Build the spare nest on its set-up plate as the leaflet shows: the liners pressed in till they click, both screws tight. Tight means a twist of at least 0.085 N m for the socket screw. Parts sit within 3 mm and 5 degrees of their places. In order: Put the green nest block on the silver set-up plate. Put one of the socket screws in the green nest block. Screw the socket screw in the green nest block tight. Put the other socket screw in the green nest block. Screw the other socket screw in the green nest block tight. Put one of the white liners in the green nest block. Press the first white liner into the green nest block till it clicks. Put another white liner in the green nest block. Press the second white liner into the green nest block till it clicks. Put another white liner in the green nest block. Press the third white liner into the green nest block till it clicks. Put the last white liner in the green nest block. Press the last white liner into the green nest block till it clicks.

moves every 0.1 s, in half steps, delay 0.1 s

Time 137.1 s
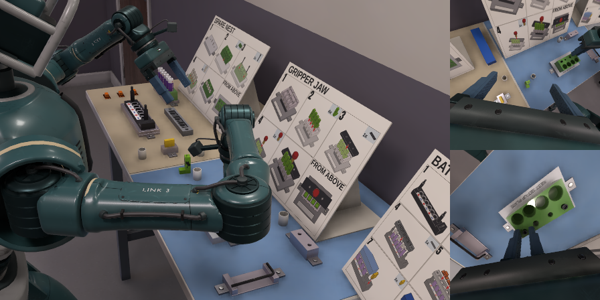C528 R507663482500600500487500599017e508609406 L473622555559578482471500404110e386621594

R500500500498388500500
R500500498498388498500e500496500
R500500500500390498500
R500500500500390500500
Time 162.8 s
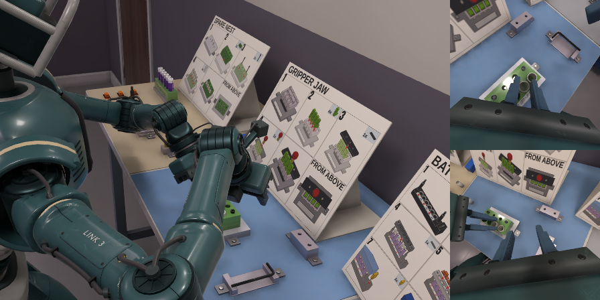C528 R515640460528579555589500455045e484607356 L500660485550580467444501417022e438644564

L498526500
hold
L498524500
hold
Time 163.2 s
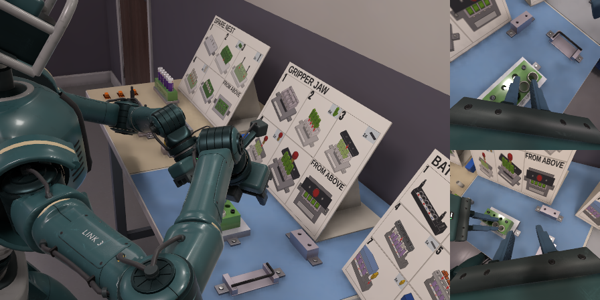C528 R514639460528579555589500455045e484607356 L500661485552579467444502417022e437645564

hold
L498512500
L498502500501500506510
L498498500501500504506
hold
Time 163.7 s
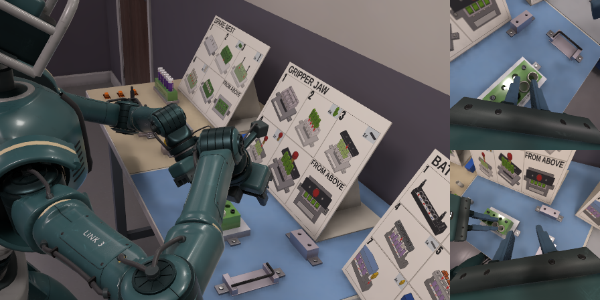C528 R515640459528579555589500455045e484608356 L500661485551579467445501417024e438645564

L500498498
L500496500
L500476510500498500500
L497458525500494500500
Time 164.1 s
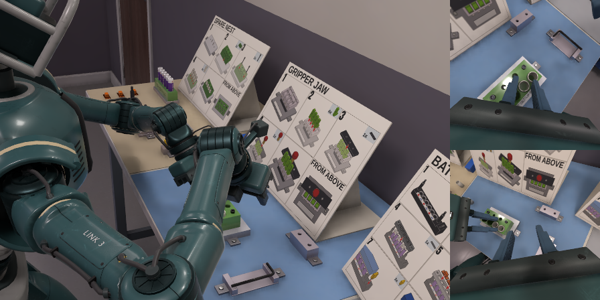C528 R515640460528579555589500455045e484607356 L500661485551580467444501417028e438644564

L490460557500484502500
L483474586500476502518
L480484603502472502500
L479490608502472502500
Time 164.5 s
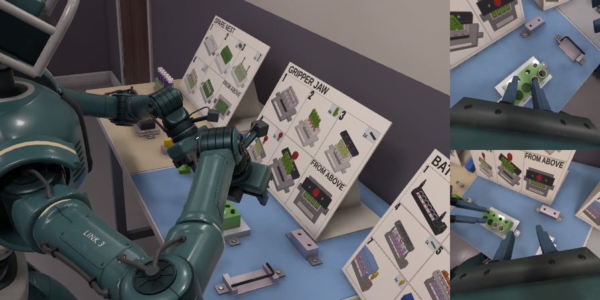C528 R515640460528579555589500455045e484607356 L498653496553580473454501411028e434640570

L479492608500472502500
L481496605500472500500
L480500603500472500500
L480502603500470498500
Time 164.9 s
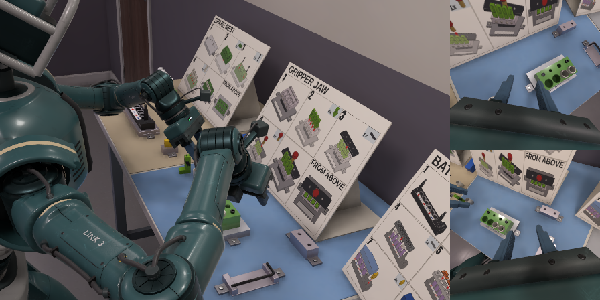C528 R515640460528579555589500455045e484607356 L494651519557580485473501404046e420638581

L479502606500470498500
L479504606502472498500
L479508606500472498500
L479512606499472496500
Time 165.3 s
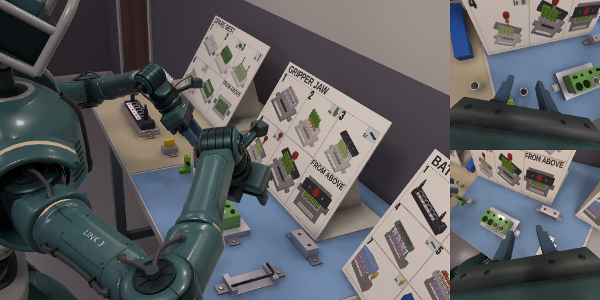C528 R515640460528579555589500455045e484607356 L490652542561580497494501400046e403636589

L480514603499474496500e422474517
L480520599501476496500
L484528570501482496500
L491534540499488496500
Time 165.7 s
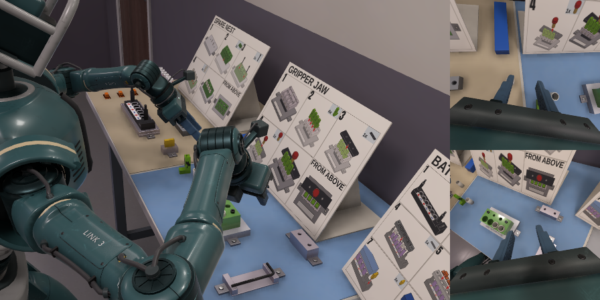C528 R515640460528579555589500455045e484607356 L486655564562578509514500401046e387631592

L497524517500492498500
hold
hold
hold
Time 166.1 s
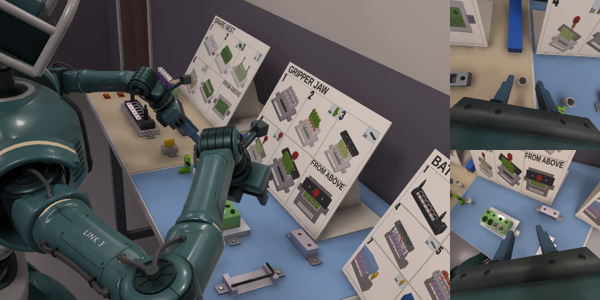C528 R515640460528579555589500455045e484607356 L484660569563577512520499402046e382631592

L511512504500500500490
L522524508500500500487
L520528507
L511524504
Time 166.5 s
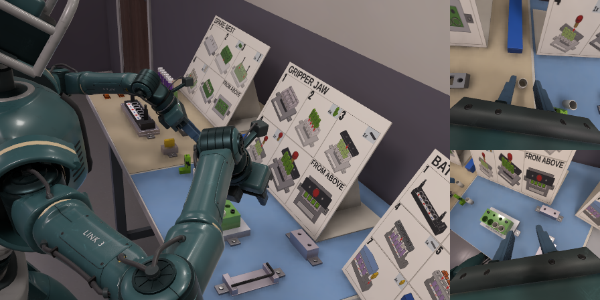C528 R515640460528579555589500455045e484607356 L487662570563577512520499402033e384633592

L505522503
L502520502
hold
L500504500
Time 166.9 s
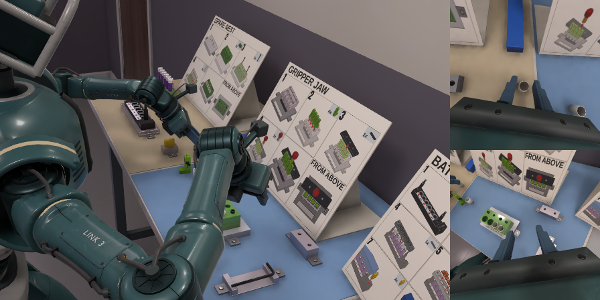C528 R515640460528579555589500455045e484607356 L488667571563577512520499402033e385635591

hold
L500500500500500500467
hold
hold
hold
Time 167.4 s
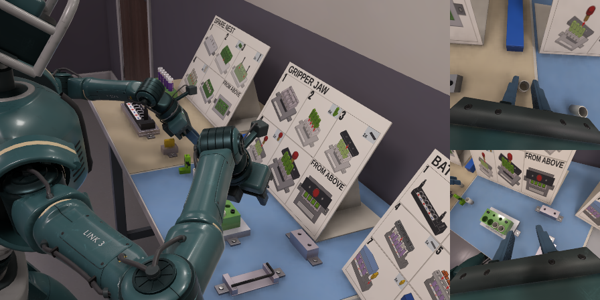C528 R515640460528579555589500455045e484607356 L488667571563577512520499402022e385635591

hold
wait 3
L501472492500502500500
L502446479500506500500
L506444446500516502500
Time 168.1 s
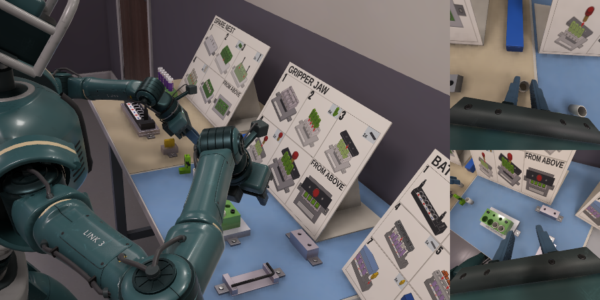C528 R515640460528579555589500455045e484607356 L488665570563577512519499402022e385634592

L512456412501526504500
L513466394501530504500
L514472390498532502500
L513478386498532502500
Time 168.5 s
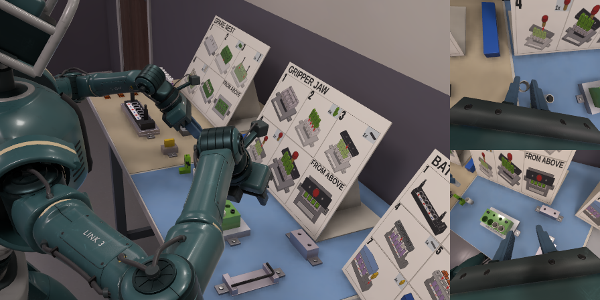C528 R515640460528579555589500455045e484607356 L490655554563578502503500400022e395635591

L512480388498532502500e574506480
L511484386500534500500e573504476
L511486386500534498500
L511490386498532498500
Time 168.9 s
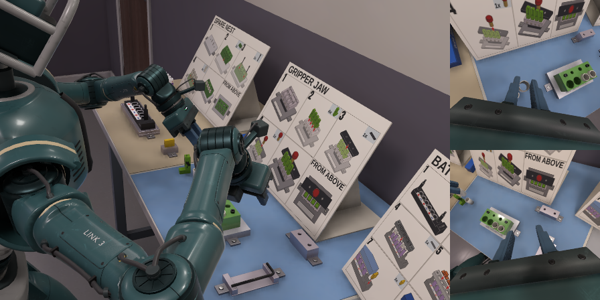C528 R515640460528579555589500455045e484607356 L492651530560579487479500402022e411637586

L512492388498532498500
L512498388500532498500
L510502390499530496500
L508512413497524496500
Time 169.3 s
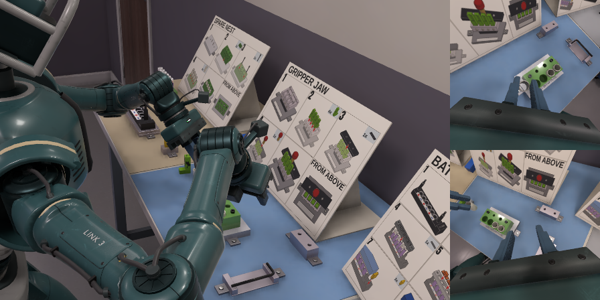C528 R515640460528579555589500455045e484607356 L495649505556578473456500410022e426639577

L506516442497518496500
L503512473
L501506492
hold
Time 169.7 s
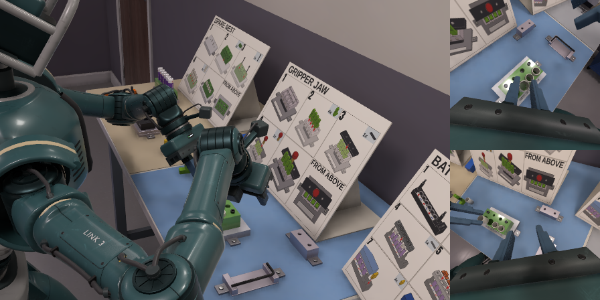C528 R515640460528579555589500455045e484607356 L496652492554576464445500417022e433642571

hold
L504508499
L508518499
L508520497498500500500
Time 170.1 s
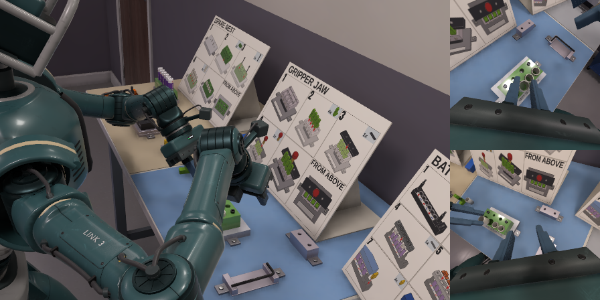C528 R515640460528579555589500455045e484607356 L496653492554576464445500417022e433642571

L504518499
L500520500
L500526500
L500526500
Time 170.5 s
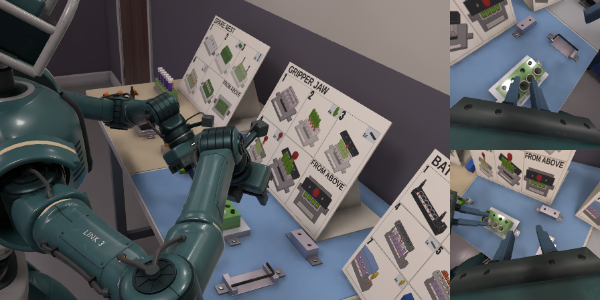C528 R515640460528579555589500455045e484607356 L497657491554576464445499417022e431645570

L500526500
L500522500
L498526500
hold
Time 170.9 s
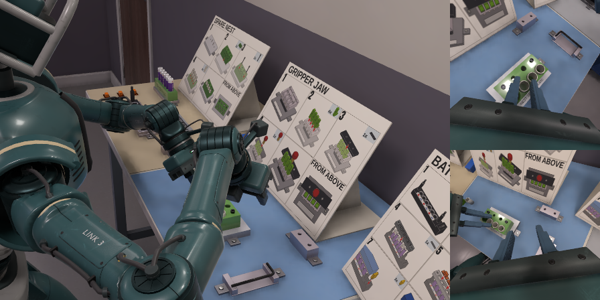C528 R514639460528579555589500455045e484607356 L497661491555575463445500417022e430647570

hold
hold
L498510500
L498500500503500506510
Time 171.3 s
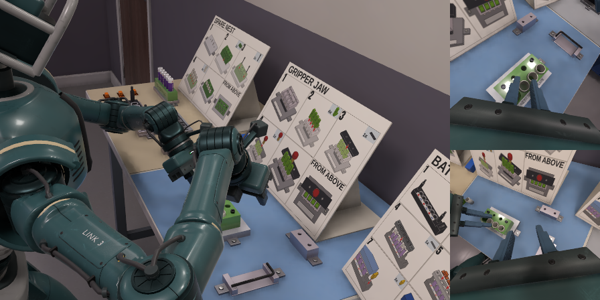C528 R514640459528579555589500455045e484607356 L497661491556574463445500417022e429647571

L498498498503500506506
hold
L500498500
L500496502
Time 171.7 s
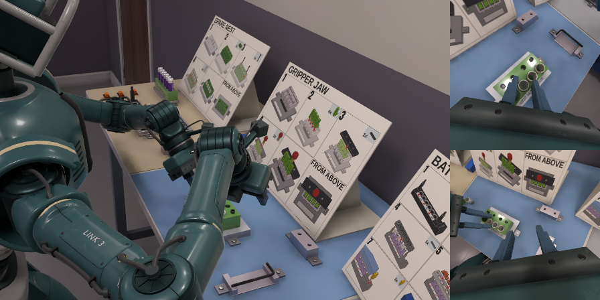C528 R515640460528579555589500455045e484607356 L497661491554576464445499417028e430646570

L500476510500502500500
L496456523500504500500
L487460553500506500500
L478474581500510502518
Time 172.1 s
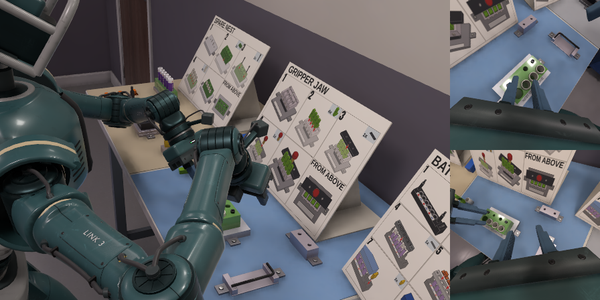C528 R515640460528579555589500455045e484607356 L496655495553576463443499418028e430644572

L473486597500512502500
L473492598502512500500
L473498598502512500500
L475502598502510502500
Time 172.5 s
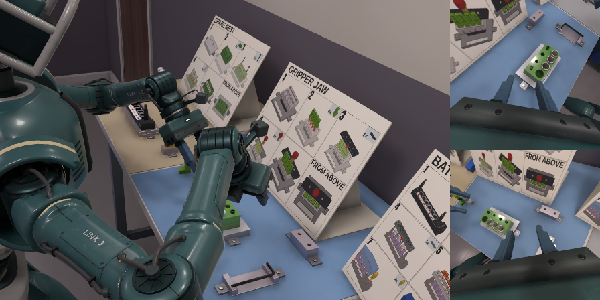C528 R515640460528579555589500455045e484607356 L491652515550577459436500423046e415639583

L475508598500510502500
L476514590500510502500
L482526566502508502500
L489534539502506500500
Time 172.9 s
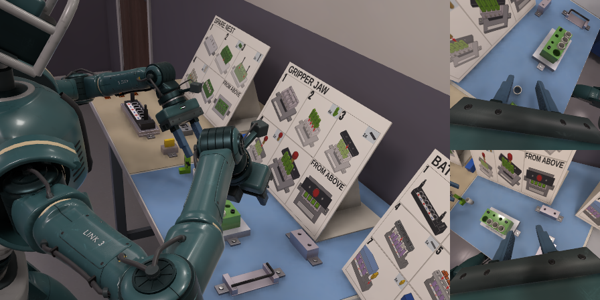C528 R515640460528579555589500455045e484607356 L486654535546578456431500428046e398635590

L495526517
hold
hold
hold
L506516491500500500490
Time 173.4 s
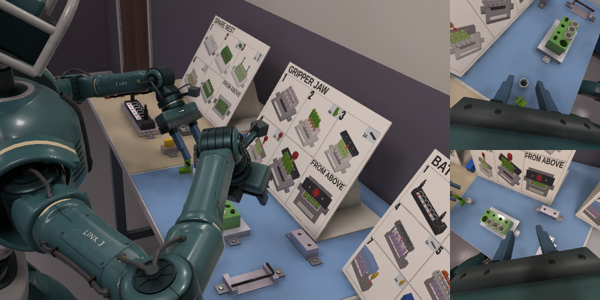C528 R515640460528579555589500455045e484607356 L485658538545578456430500429046e394635591

L512532486500500500487
L510536486
L505528493
L502524498
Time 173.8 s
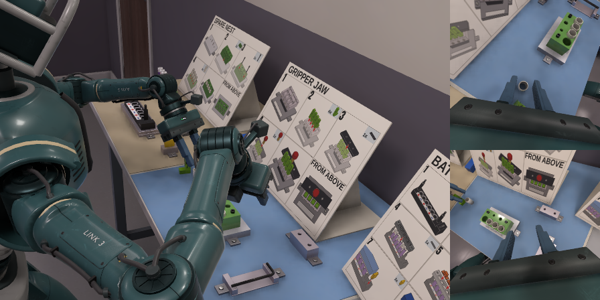C528 R515640460528579555589500455045e484607356 L487663536545578456430500429033e395638590

L502520498
L502512498
L500504500
hold
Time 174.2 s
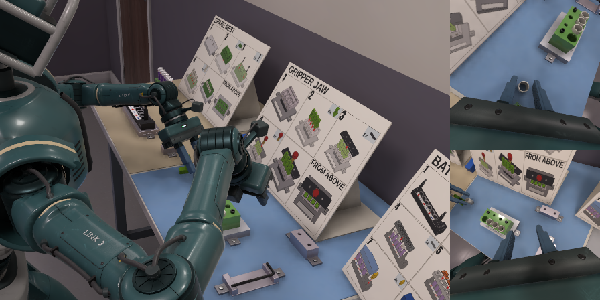C528 R515640460528579555589500455045e484607356 L487667536545578456430500429033e395640589

L498500500500500500467
L500500500
hold
hold
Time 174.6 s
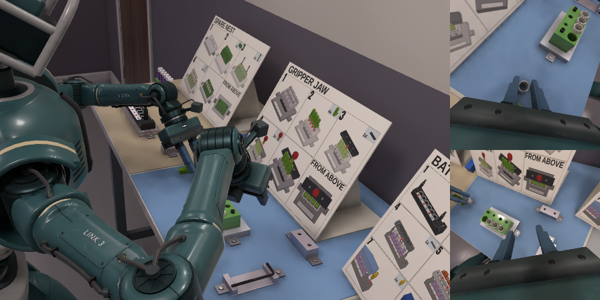C528 R515640460528579555589500455045e484607356 L487667536545578456430500429022e395640589

hold
hold
L501472494
L503446483500498500500
L510440453500492500500
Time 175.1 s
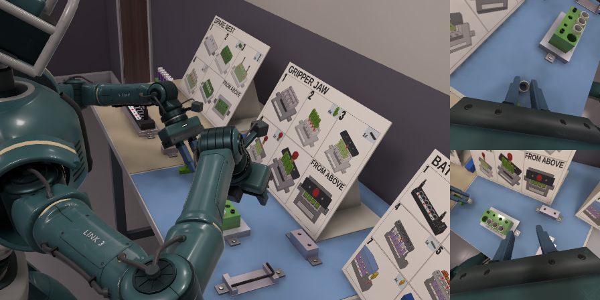C528 R515640460528579555589500455045e484607356 L487665535545578456430500429022e395639589

L514450424500488500500
L519460405500486500500
L518468401500486500500
L518476397498486498500
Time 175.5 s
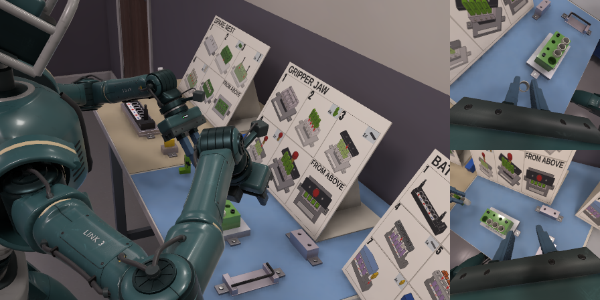C528 R515640460528579555589500455045e484607356 L490654521548578460435500424022e408639586

L516482401498486498500
L514496420500488500500e570502461
L509508450500492500500
L505510475
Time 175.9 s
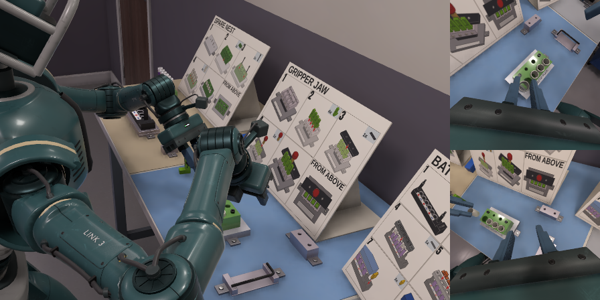C528 R515640459528579555589500455045e484607356 L493651501552578464443500418022e426640577

hold
hold
hold
L504508499
L508518497502500500500
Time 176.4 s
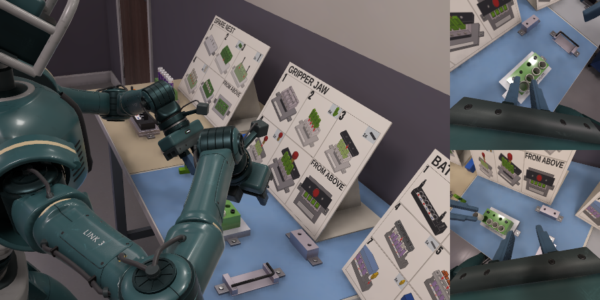C528 R515640460528579555589500455045e484607356 L493652498553577465444500417022e428640575

L505520495
L502518498
L500520500
L500526500
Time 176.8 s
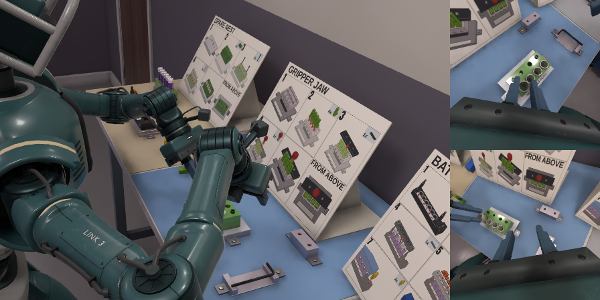C528 R515640460528579555589500455045e484607356 L495656497553578466444501417022e428642574

L500526500
L500524500
L500522500
L498526500
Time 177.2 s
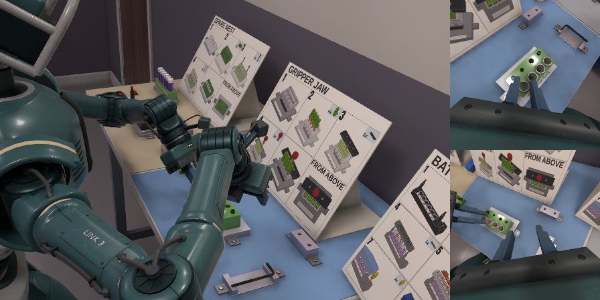C528 R515640460528579555589500455045e484607356 L495660497553577465444501417022e426645574

hold
L498524500
hold
hold
L498510500
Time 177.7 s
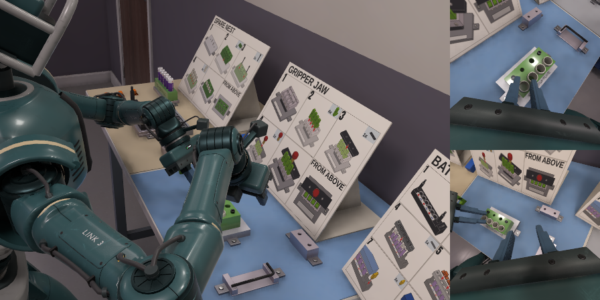C528 R514640459528579555589500455045e484607356 L495661498555576465444502417021e425645575

L498502500501500506510
L498498500501500504506
hold
hold
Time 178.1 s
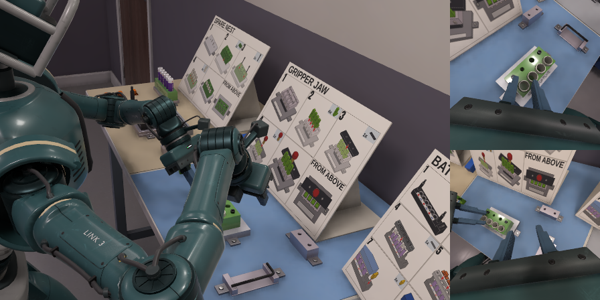C528 R515640460528579555589500455045e484607356 L494661498553577465444501417027e425645575

L500496500
L499476504
L494454511500498500500
L480444534500492502500
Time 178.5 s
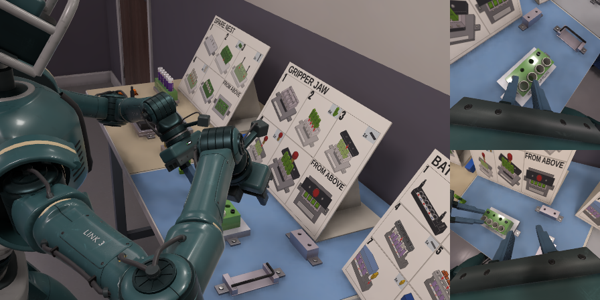C528 R515640460528579555589500455045e484607356 L494657498553577465445501417027e426644575

L466446557500488502540
L456448571500486502540
L455452573500484502540
L455458573500484502540
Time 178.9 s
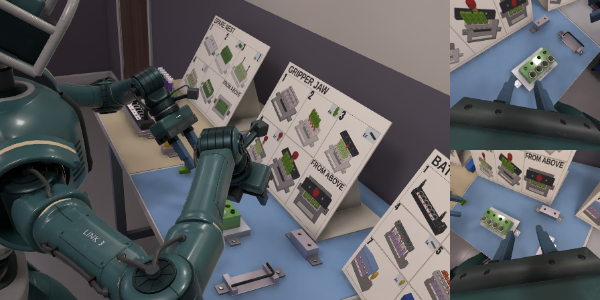C528 R515640460528579555589500455045e484607356 L487646510555578470452500412043e421637581

L456464571500484502540
L464474560500486502533
L475488541500490502500
L486496521
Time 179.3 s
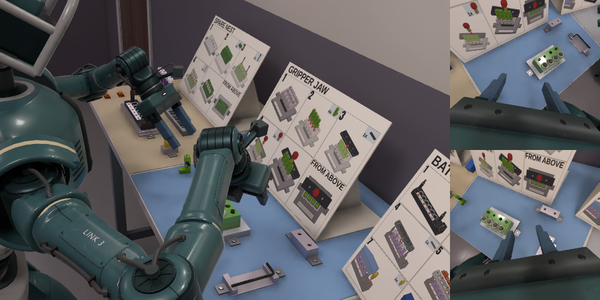C528 R514640460528579555589500455045e484607356 L478639524557578477462500407079e407631589

L495500507
hold
hold
hold
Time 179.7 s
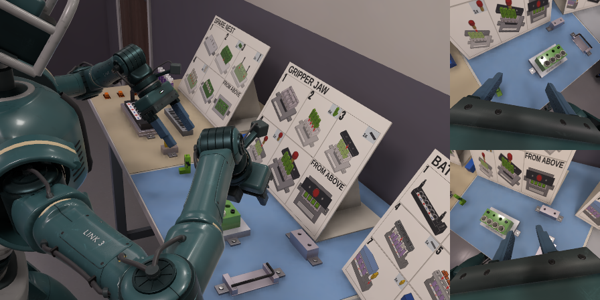C528 R515640460528579555589500455045e484607356 L477639526557579477463500407090e404631590

hold
hold
hold
hold
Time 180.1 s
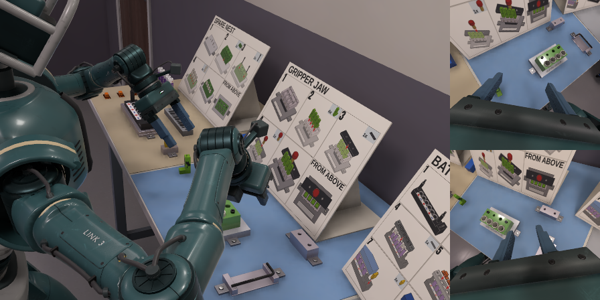C528 R515640460528579555589500455045e484607356 L477639526557579477463500407090e404631590

hold
